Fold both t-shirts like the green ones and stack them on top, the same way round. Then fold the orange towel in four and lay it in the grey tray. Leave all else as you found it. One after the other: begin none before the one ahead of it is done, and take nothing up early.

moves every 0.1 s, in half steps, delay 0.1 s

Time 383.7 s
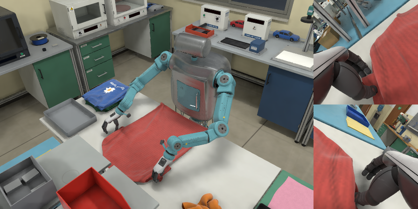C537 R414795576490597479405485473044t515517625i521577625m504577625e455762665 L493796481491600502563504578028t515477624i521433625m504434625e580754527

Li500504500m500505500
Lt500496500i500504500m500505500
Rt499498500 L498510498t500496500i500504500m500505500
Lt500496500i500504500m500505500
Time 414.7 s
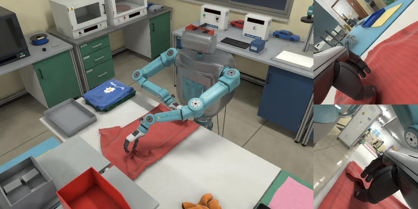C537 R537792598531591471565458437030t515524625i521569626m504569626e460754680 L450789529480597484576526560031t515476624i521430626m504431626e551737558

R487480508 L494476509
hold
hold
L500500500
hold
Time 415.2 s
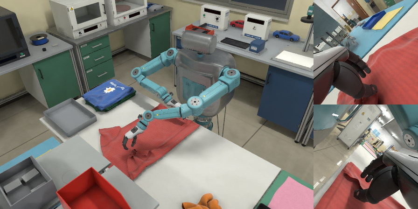C537 R534788600531591471565458437030t515524625i521569626m504569626e457750683 L449785531480597484576526560030t515475625i521431626m504431626e550734558

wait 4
R488492498504506503500t500496500i500504500m500504500 L502488500500504498500
R476482496507512505500 L506476501501506496500
R470476495507514505500 L508468499503506496500
R466476497509516508500 L512468502503506496500
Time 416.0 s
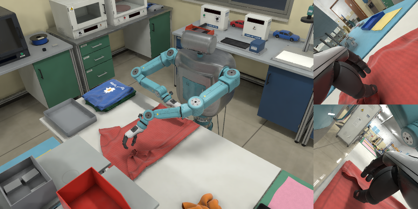C537 R532787599528592472563461433035t515522625i521572626m504572626e457750684 L450782531480597485577525558030t515475625i521431626m504431626e551733556

R462476496509518508500 L514466504503506496500
R456474495511520508500 L515464506503506496500
R452472496511522508500 L515464508503508494500
R446474497511522510500 L517466511505508495500
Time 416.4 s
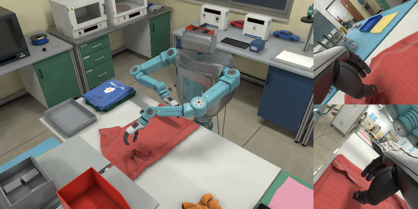C537 R523781598519595476556469423038t515520625i521573626m504573626e456747685 L453775532482598487580522555030t515475625i521431626m504431626e554730551

R440476496513524510500 L520468513505510495500
R436476498511526508500e486464510 L522472516503512494500
R427478500510528504500 L525474518503514494500
R418478505508530501500 L526474524503516494500e524484476
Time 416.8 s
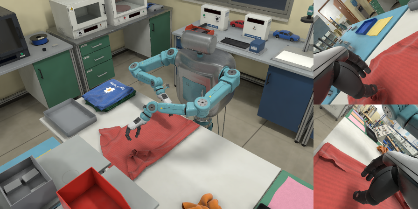C537 R510776598509598481542479412038t515520625i521573626m504573626e453740687 L457768535485598491585517550030t515475625i521431626m504431626e558727546

R410478508508532501500 L532474529503518494500e526482474
R403478511508532503500 L535474534503518494500
R395480512508534503500 L540478539503520494500
R391482511508534501500 L542480543503520494500
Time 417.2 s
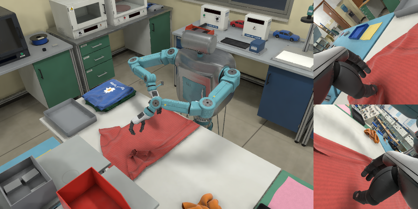C537 R491771600504599485521485403038t515520625i521573626m504573626e452733695 L464763541488599494591513539030t515475625i521431626m504431626e564724541

R389484511508534501500 L545482546503520492500
R392486507508534501500 L545486550503520492500
R396492502508536501500 L544492552501522494500
R397496498508536501500 L546496556501524494500e523494485
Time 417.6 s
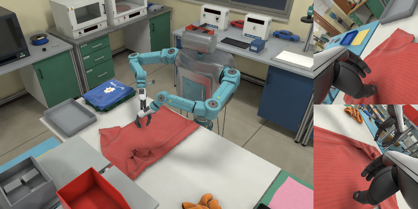C537 R468768602501600490496490401038t515520625i521573626m504573626e452728701 L473759551491600497596509525030t515475625i521431626m504431626e570724536

R398500494506536501500 L545500562501528494500
R400502490504536501500 L543504572501532494500
R401506488504536501500 L539508583501534494500
R401506486504536501500 L536508589501534494500
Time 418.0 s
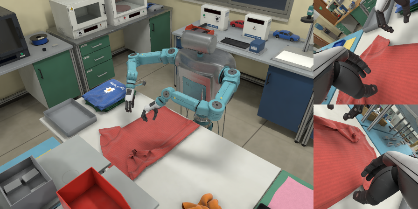C537 R446768601499600495470495405038t515520625i521573626m504573626e451727699 L483759565494600499600506504030t515475625i521431626m504431626e574724533

R406508483504536501500 L534510594501534494500
R412508482502534500500e493498456 L529512596501534494500e480502511
R420510479502534500500 L526514593501532496500e473502516
R429510478502534500500 L522514593501530496500e471506520
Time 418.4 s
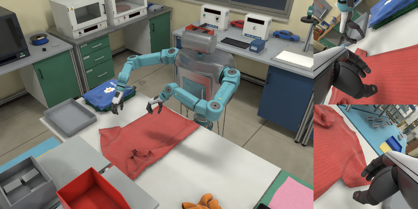C537 R425769598500600498446498416038t515520625i521573626m504573626e450728691 L490761584498600499598502479030t515475625i521431626m504431626e572725535

R439512476502530500500 L519518586501530496500
R447516475502526500500 L513520581500528498500
R453520476502522500500 L510526579500524498500
R457524477502518502500 L506530578502522500500
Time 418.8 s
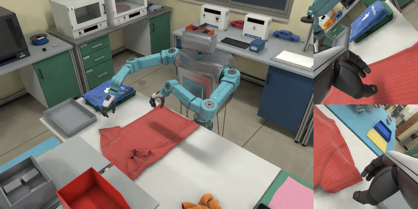C537 R412772593501600500429501430038t515520625i521573626m504573626e450729680 L494765603500600499591500459030t515475625i521431626m504431626e565727540

R461526478500516502500 L502536575502522500500
R465528480500516502500 L501540571500520500500
R468530483500516502500 L497542568500518500500
R472532483500514502500 L496542566500518500500
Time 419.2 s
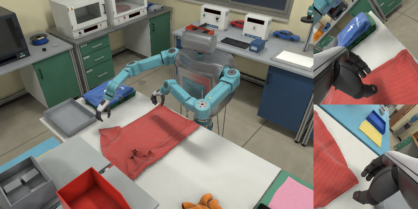C537 R403777589501600501420501440038t515520625i521573626m504573626e451730670 L495772619501600500583499445030t515475625i521431626m504431626e558732548

R474530484500514502500 L494542560502516500500
R478528484500512502500 L495540556502516500500
R482526487500512502500 L494538550500514500500
R485524490500510502500 L493532543500512502500
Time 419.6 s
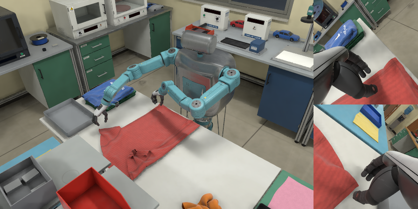C537 R397784585500600501414501448038t515520625i521573626m504573626e453732662 L494781632501600500576499435030t515475625i521431626m504431626e552737557

L496520528
R498504498500502500500
hold
hold
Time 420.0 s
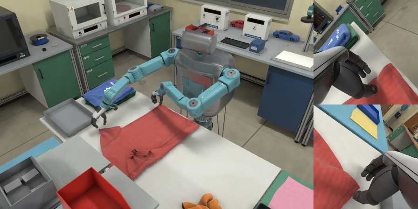C537 R395787584500600501412500453038t515520625i521573626m504573626e455733657 L493786639500600500572500431030t515475625i521431626m504431626e550739561

R498510498t500505500i500495500m500497500 L500512502t500499500i500501500m500501500e500500500
R495522495t500505499i500496499m500498499 L497524504t500495499i500504499m500502499e501508506
R495530493t501514497i500491498m500495499 L495534505t500499500i500502500m500502500e506528511
R495532491498500500500t500501500i500498500m500499500 L497536508e510542516
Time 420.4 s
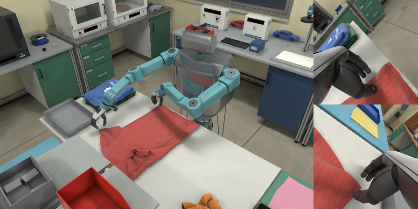C537 R395789583500600501412500453032t515523624i521570626m504571625e456734656 L493788639500600500572500431028t515474625i521432625m504431625e550740562

R495532493t500508499i500494499m500497500 L497534508t500501500e508536515
R495524493t499496502i500502501m500499501 L497528506
R497514495t500497501i500502500m500499500 L499518504
L500506502
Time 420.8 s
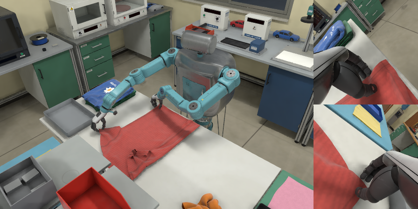C537 R394795582500600500412500453021t515530624i521565625m504569625e458736651 L492795640500600500572500431026t515474624i521433626m504433625e551747565

L500500500
Rt500499500
hold
R500502502 L500502500
R500506502 L500504500
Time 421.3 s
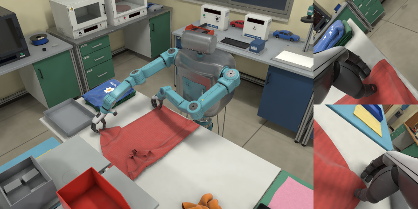C537 R394796581500600500412500453028t515526625i521568625m504568625e459736650 L492796641500600500572500431026t515474624i521433626m504433625e552747565

R500508500 L500504500
R500508500 L500504500
R500510500 L500506500
hold
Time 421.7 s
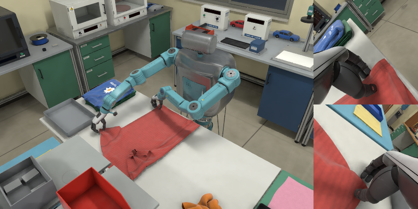C537 R394797581500600499412500453028t515525624i521568625m504568625e459736650 L492796641500600500572500431026t515474624i521433626m504433625e552747565

hold
Rt500503500i500498500m500497500 Lt501498501i500503500m500503500
Rt500505500i500496500m500495500 Lt500496500i500506500m500505500
L500506498t500495500m500506500
R502508502t500505500i500496500m500495500 L501506496t501494500i500506500m500506500
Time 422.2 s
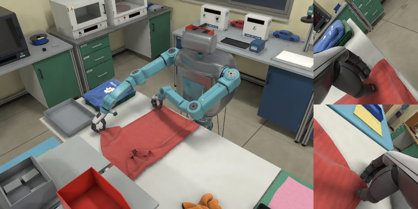C537 R394797581500600500412500453023t515527624i521566625m504565625e459736650 L492796641500600500572500431021t514472625i521436626m504436626e552747565

Rt500505500i500496500m500495500 L501504496t501495500i500506500m500506500
Rt501505500i500496500m500495500 L501504496t501495500i500506500m500506500
R500510502t501505500i500496500m500495500 L501506496t500494500i500506500m500506500
R502510502t500505500i500496500m500495500 L503506496t500494500i500507500m500506500
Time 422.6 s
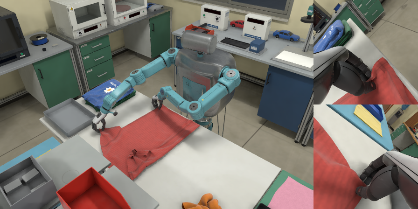C537 R394797581500600500412500453013t515532625i521561625m504559625e459736651 L492796640500600500572500431010t515468625i521443626m504443626e552747565

Rt500505500i500496500m500495500 Lt500494499i500507499m500506499
Rt500505500i500495500m500495500 L500506498t500493499i500508498m500506499
R500510502t501506500i500495500m500495500 L501506496t501496499m500506499
Rt501506500i500495500m500495500 Li500502499m500501499
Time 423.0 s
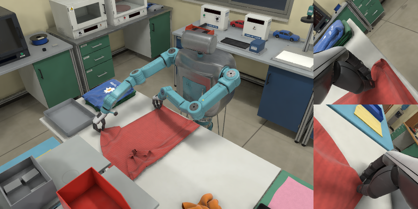C537 R395796581500600499412500453004t514536625i521556625m504554626e459736651 L493796640500600500572500431000t514464625i521449626m504449626e552747564

R501510504t501506500i500495500m500494500 L501506496t502486495i499509496m501504497
Rt501502499i500494499m500494499 L501506496500500498500t503475490i498516493m501507496
Ri500494499 Lt504469486i497522490m501511495
R500512502t501509497
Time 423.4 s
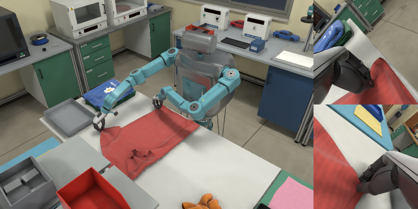C537 R395796582500600499412500453000t515538625i521552626m504550627e458736652 L493796640500600500572500430000t513463624i520449625m504449625e552748564

Rt502521493i498489495m501493496 L498506498500500500500
Rt503531487i498483491m501490494 Lt506469486
Rt504534484i498480490m501489493 Lt506469486m501510494
hold
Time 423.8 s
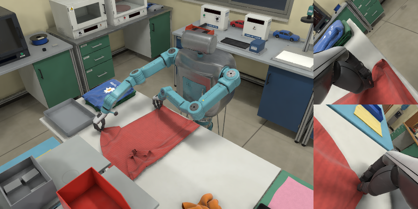C537 R395796582500600499412500453000t514540625i520552626m505549626e458737652 L493796640500600500572500430000t513462624i521451625m504450625e552748564

Li497520490
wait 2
L500506498
hold
Lm499511494
R500508502 L500504498
R502496500500500502500 L501498496502500500500
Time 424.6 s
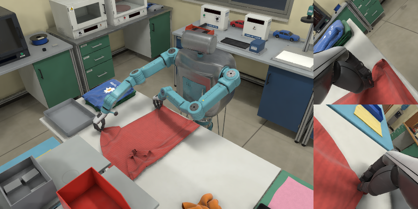C537 R395797582500600499412500453000t515540625i520552626m505549626e458737652 L493796640500600500572500430000t513462624i522451625m506450625e553748564

R505480497500498502500 L501490496t506469486
R509464493500498502500 L501482496502500502500
R511452492499496504500 L503476496501500504500
R514452488499496504500 L505476495503500505500
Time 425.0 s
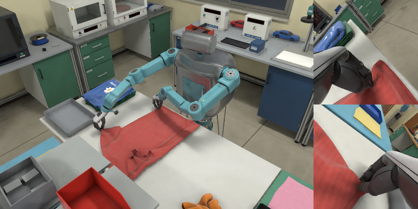C537 R396792581499600499412499452000t515540625i520552626m505549626e457736654 L493794639499600501572501430000t513461624i522452625m504450625e553747563

R515452484499496504500 L507478495504500503500
R522450479498494502500 L507478493504500503500
R526448474498492502500 L509478491504500503500
R531450471499492504500 L512478488504500503500
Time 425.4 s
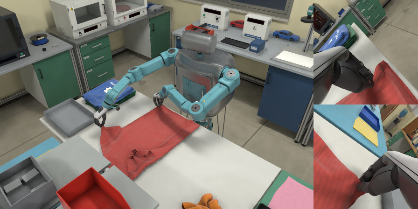C537 R399782578496600498414496449000t515540625i520552626m505549626e455733657 L495789638497600503572505430000t513461624i522451625m504450625e554746560

R536452465499492504500 L512480486503500505500
R541454462498492502500 L515482484505500505500
R543456458498492502500e503480482 L517482484507500505500
R548464453497492504500e505480479 L519484481507500505500
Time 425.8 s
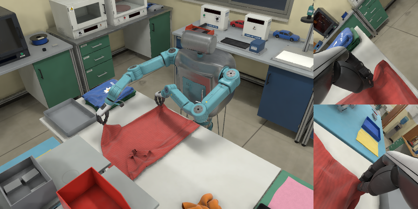C537 R407771571494600496418493444000t515540625i520552626m505549626e455729655 L497785635493600506571509431000t513461624i522452625m504450625e558746555

R550468451497490504500 L522486479505500505500
R553478450497488504500 L524488477505500507500
R555488448497488504500 L524492477507500507500
R558494444497486504500 L524494476507500507500
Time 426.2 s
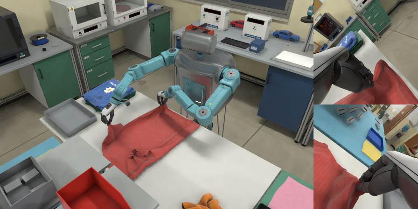C537 R417764560491599494422490438000t515540625i520552626m505549626e457726650 L502782631489599511571515431000t513461624i522452625m504450625e564746549

R558496444495486503500 L526496476507500505500
R555502446495486503500 L526500476507500505500
R555510450495488503500 L526504476507500507500
R552520452495488503500 L524508476505500507500
